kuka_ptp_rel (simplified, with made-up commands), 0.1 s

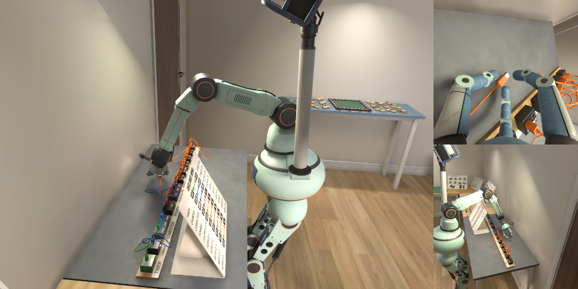R joints -15 62 89 105 -49 30, 578 -22 45, 28 -67 -69, -71 -63 32, 29, tips 0 -23 147, 19 12 146, -19 11 147. Torso joints 313. Base. Camera 173 1377 843, 7 -91 -41, -99 -9 4

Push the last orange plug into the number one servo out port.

PTP_REL {A1 0.17, A2 0.61, A3 -0.02, A4 -0.64, A5 0.20, A6 0.73}
GRIP(29.4)
